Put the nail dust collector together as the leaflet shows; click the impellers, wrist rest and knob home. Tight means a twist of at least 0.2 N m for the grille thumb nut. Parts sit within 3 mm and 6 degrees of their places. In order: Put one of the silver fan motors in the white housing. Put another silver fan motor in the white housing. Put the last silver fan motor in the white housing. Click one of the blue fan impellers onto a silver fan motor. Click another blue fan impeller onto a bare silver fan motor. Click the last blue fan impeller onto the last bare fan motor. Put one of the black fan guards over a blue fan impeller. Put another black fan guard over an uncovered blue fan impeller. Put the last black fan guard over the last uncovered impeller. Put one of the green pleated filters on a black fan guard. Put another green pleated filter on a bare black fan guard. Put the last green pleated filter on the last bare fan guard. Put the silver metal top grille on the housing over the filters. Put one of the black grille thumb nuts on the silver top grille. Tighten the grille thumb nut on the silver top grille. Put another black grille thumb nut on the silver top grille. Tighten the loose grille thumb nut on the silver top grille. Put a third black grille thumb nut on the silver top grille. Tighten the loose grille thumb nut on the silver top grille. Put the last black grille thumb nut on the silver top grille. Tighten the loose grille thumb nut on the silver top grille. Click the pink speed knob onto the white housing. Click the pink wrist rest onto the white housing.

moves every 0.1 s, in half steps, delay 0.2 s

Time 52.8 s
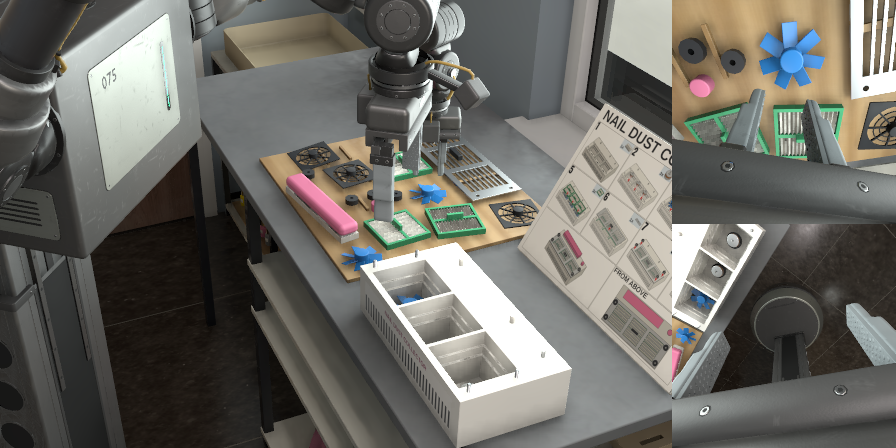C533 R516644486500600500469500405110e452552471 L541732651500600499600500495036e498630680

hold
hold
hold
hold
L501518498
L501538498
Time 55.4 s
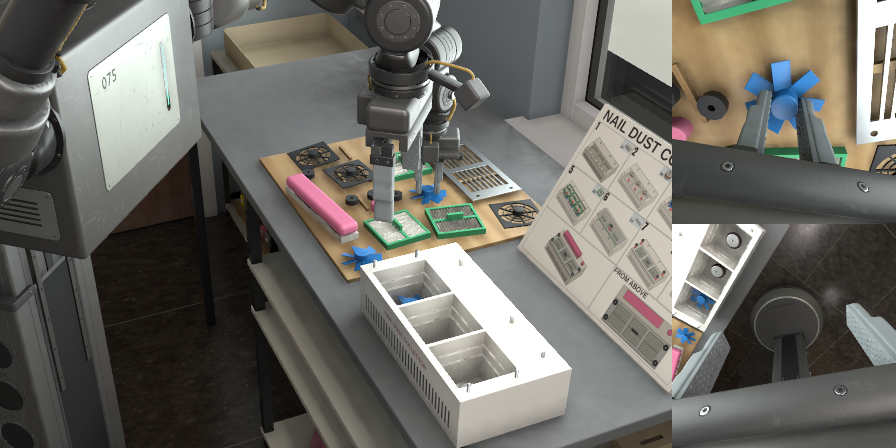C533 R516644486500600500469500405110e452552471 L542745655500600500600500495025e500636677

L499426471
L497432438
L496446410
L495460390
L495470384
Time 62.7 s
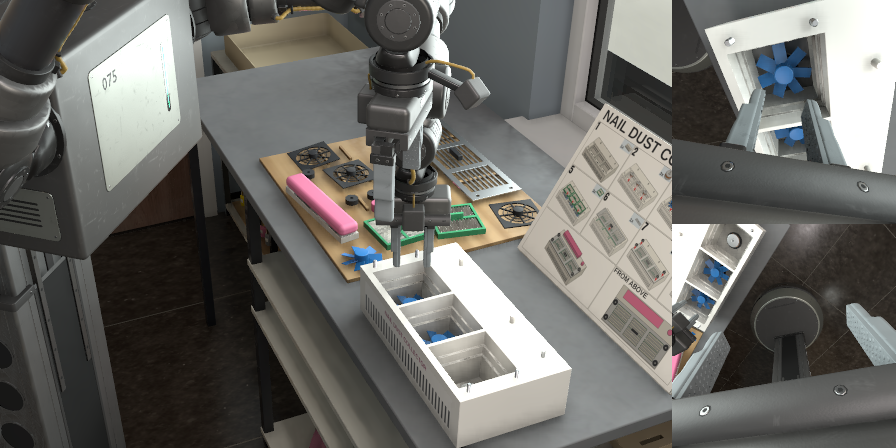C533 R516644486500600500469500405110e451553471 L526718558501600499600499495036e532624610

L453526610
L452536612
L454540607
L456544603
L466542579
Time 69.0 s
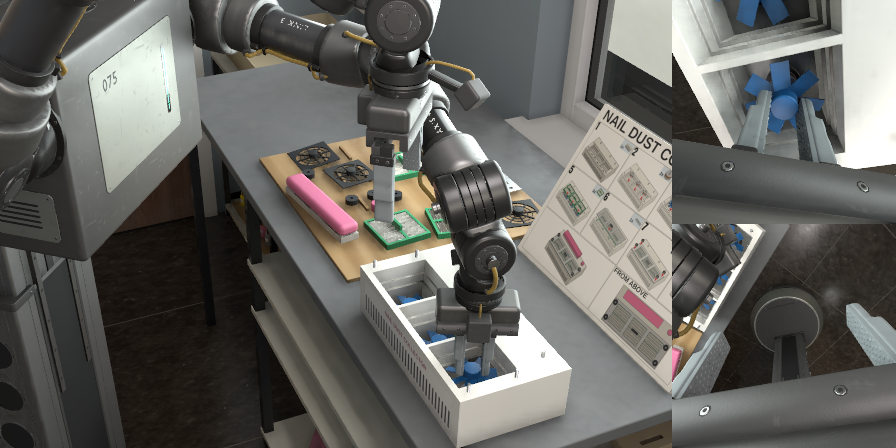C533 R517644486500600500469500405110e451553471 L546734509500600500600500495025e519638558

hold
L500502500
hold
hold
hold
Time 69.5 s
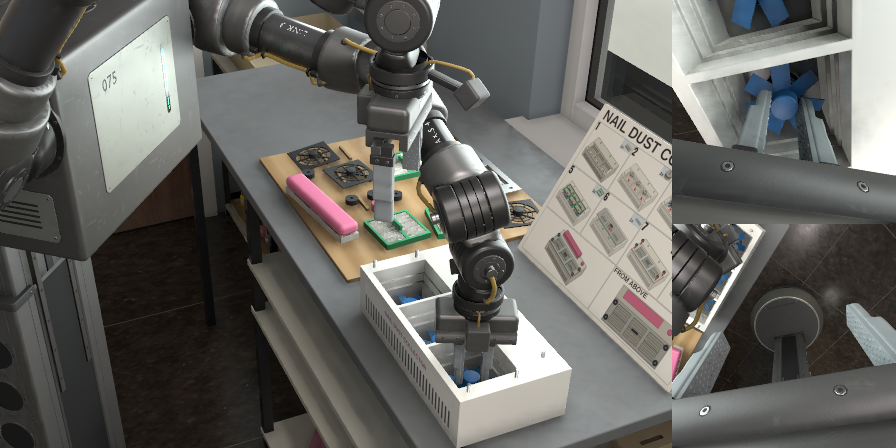C533 R516644486500600500469500405110e451553471 L546737509500600500600500495025e519641558

L500506500
L500512500
L500516500
L500516500
L500516500
L500522500
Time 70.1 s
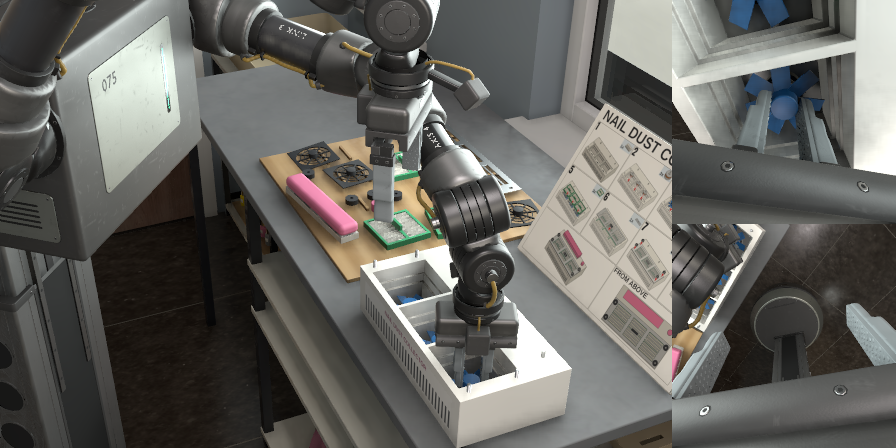C533 R516644486500600500469500405110e451553471 L546739509500600500600500495025e518643557

L500524500
L500522500
L500510500e499498497
L500502500
L500500500
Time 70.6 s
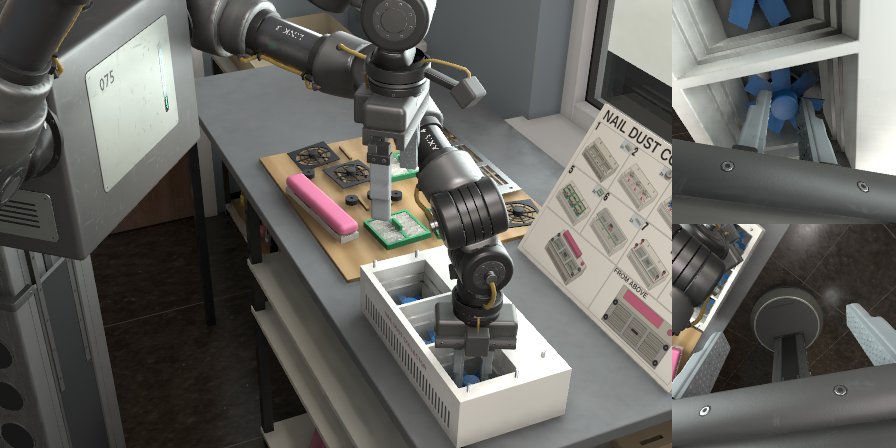C533 R516644486500600500469500405110e451553471 L546739509501600500600499495025e518643557

hold
hold
L499500502500500500511
hold
hold
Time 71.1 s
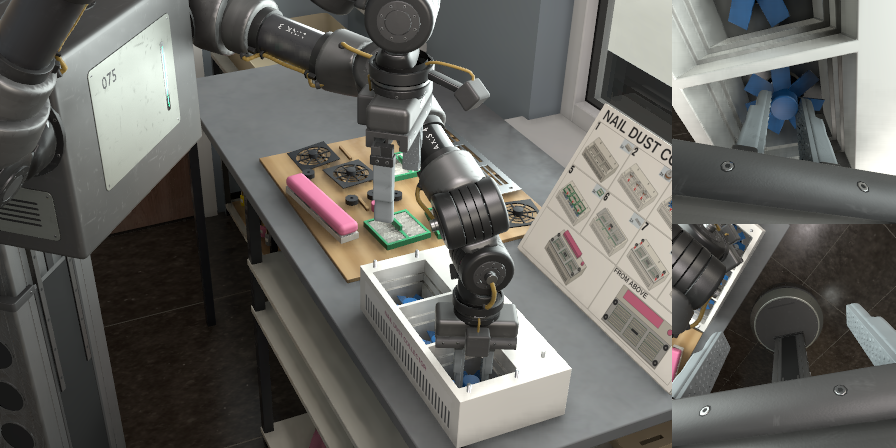C533 R516644486500600500469500405110e452552471 L546739509500600500600500495025e518642557

hold
hold
hold
L500478500500500500494
L500454500
L503426503
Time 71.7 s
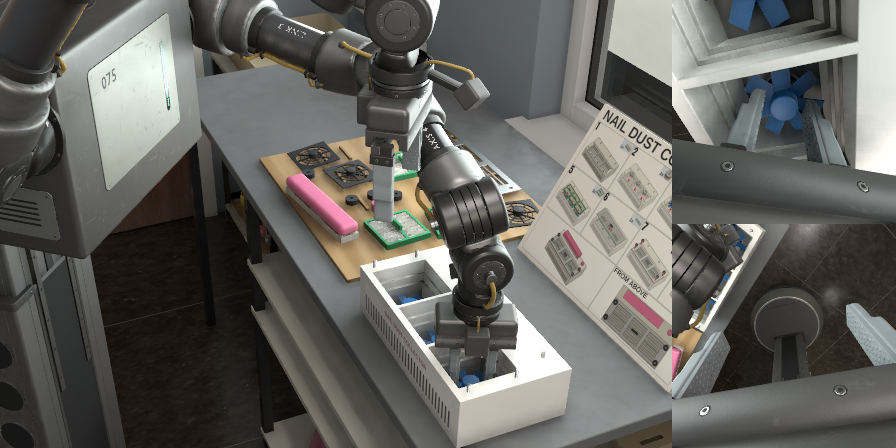C533 R516644486500600500469500405110e452552471 L546739509500600500600500495036e518642557

L501416513
L506424543500498500500
L508446575500496500500
L510468603500494500500e544460611
L506482617499494502500
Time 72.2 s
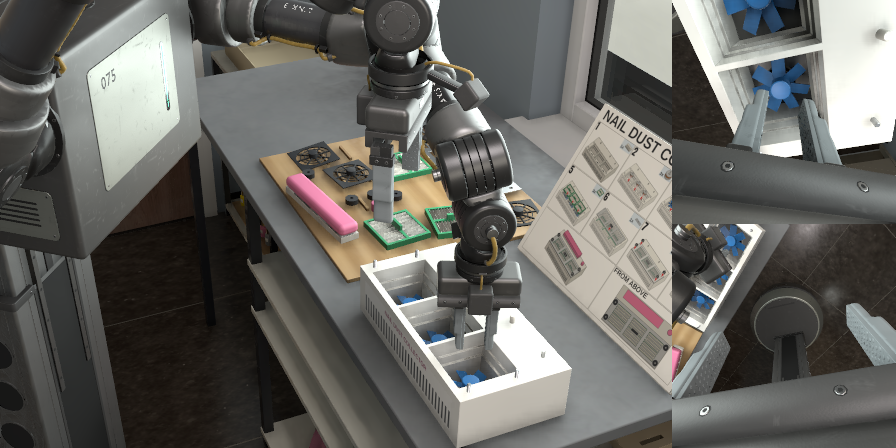C533 R516644486500600500469500405110e452552471 L547722514501600500600499495030e523631564

L500492623501492503500
L496498621501492503500
L492502620500494500500
L492504620500494500500
L490506619500494500500e499494614
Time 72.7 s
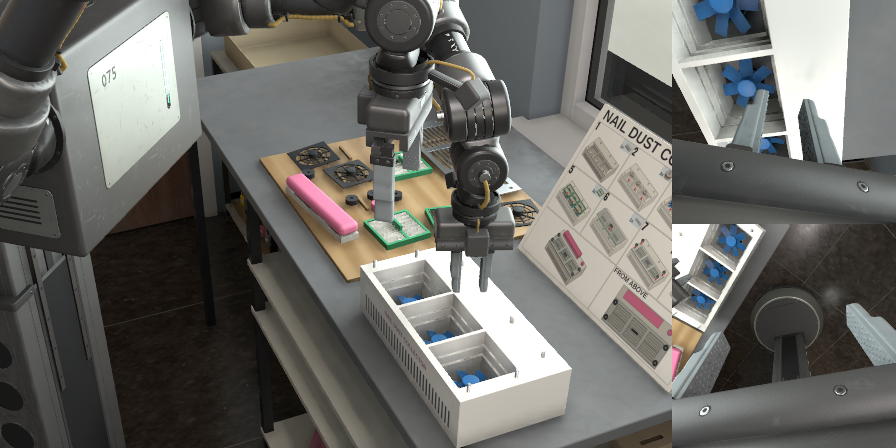C533 R516644486500600500469500405110e452552470 L547719542500600500600500501030e532625593

L492508620501494503500
L493510623501494503500
L497512620502494501500
L500514621500494500500
L507516620500494500500
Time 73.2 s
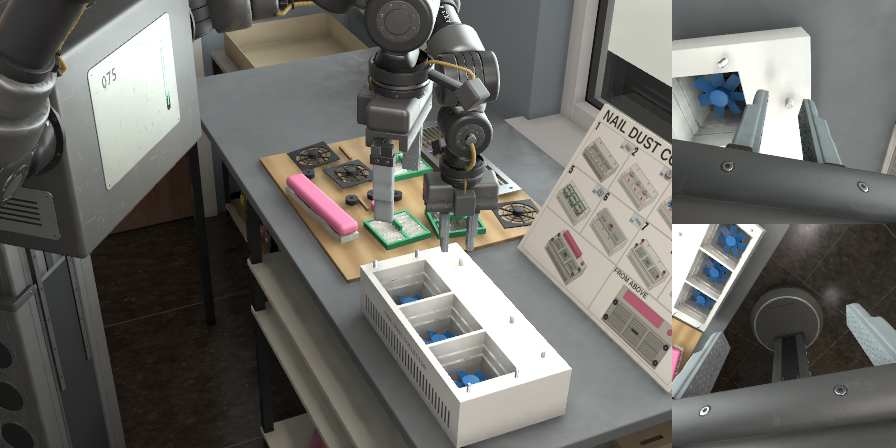C533 R516644486500600500469500405110e452552471 L546720572500600500600500506030e531624621

L516518619500492500500e467504592
L524520616500492500500e467502575
L536518614500492500500
L544518611500494500500
L557520605500494500500
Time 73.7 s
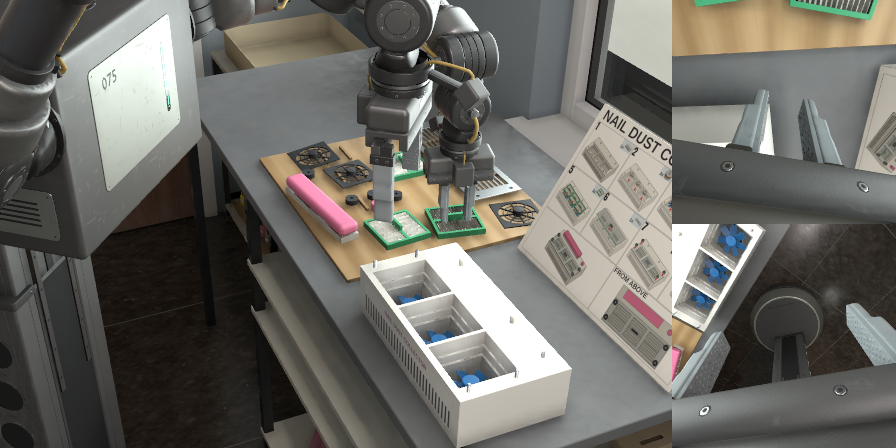C533 R516644486500600500469500405110e451553471 L549725600500600500599500512030e524626645

L567520596502494501500
L578520590502494501500
L586518580501494498500
L592520572501494498500
L595520563501494498500
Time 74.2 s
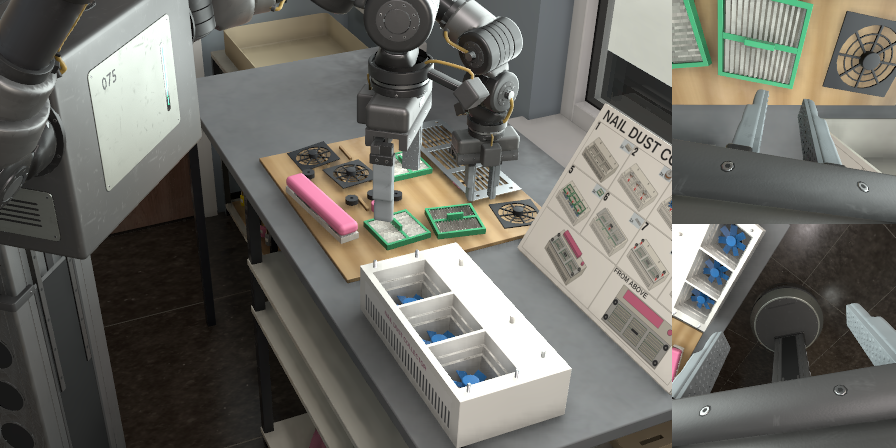C533 R516644486500600500469500405110e451553471 L565730625499600500599501517030e520629653

L579518545
L560516529
L531510513
L512504503
hold
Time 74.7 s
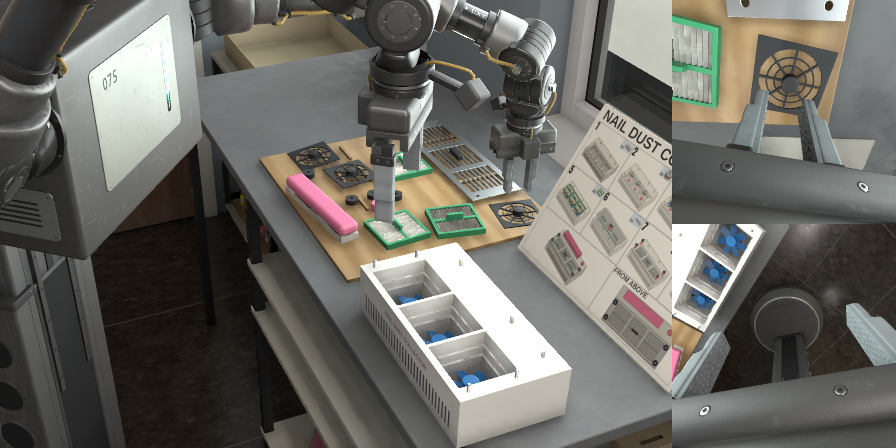C533 R517644486500600500469500405110e451553471 L582734637499600500598501520030e526637640

hold
hold
L502518501500498500500
L502538501
L499554502
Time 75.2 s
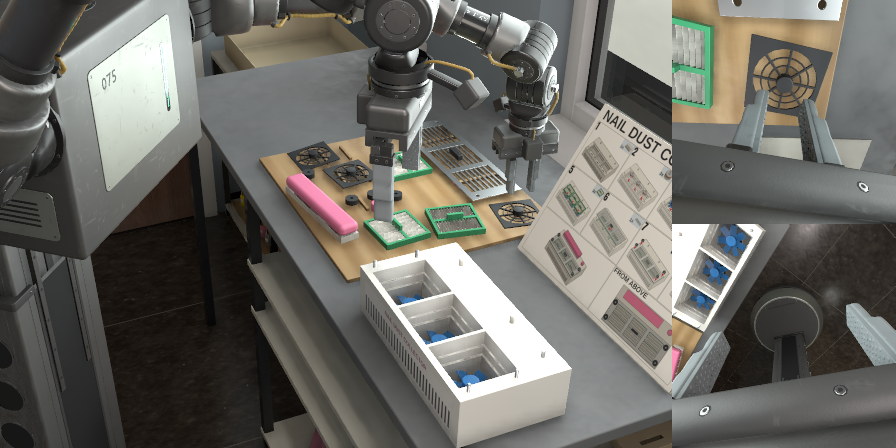C533 R516644486500600500469500405110e451553471 L584734637500600500598500520030e527638638

L500554500
L500542500
L500524500
L500510500
hold
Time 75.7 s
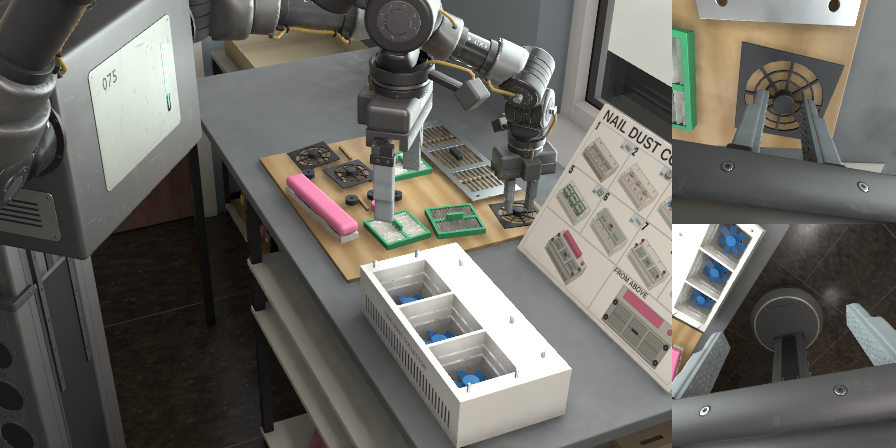C533 R517644486500600500469500405110e451553471 L584745637500600500598500521030e527647632

hold
hold
L500498500500500500470
hold
hold
hold
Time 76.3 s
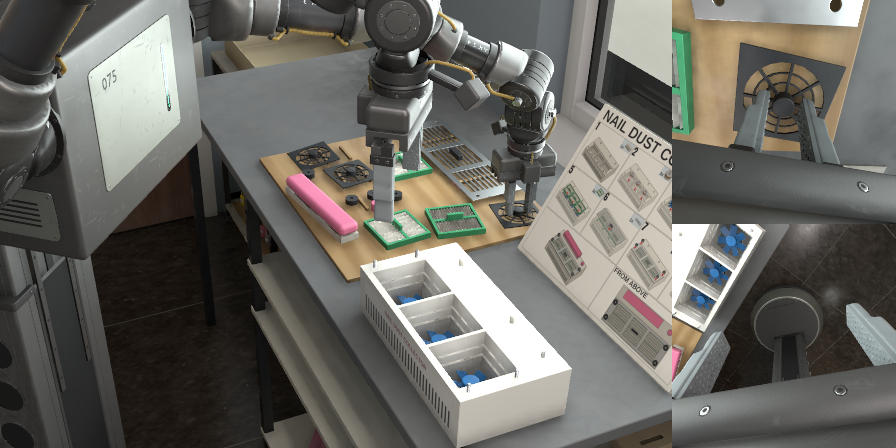C533 R516644486500600500469500405110e451553471 L584746637500600500598500521020e527648632

L500500500
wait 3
L498476499
L496452498
L487428495
L469422485
